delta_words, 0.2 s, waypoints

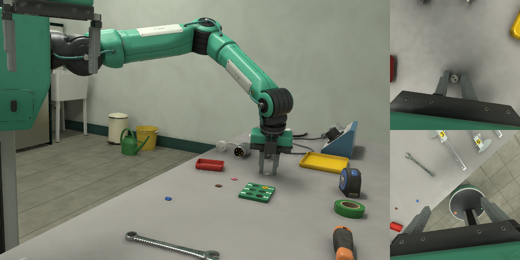R -220 28 587, 0 100 0, -86 0 -51, 110. L 229 311 1015, 5 96 26, 98 0 -20, 25. Camera 326, 1 20 98, 100 -6 0

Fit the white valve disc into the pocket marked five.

R right 0 tipaway 0 L left 1 down 2 tipaway 0 close 6
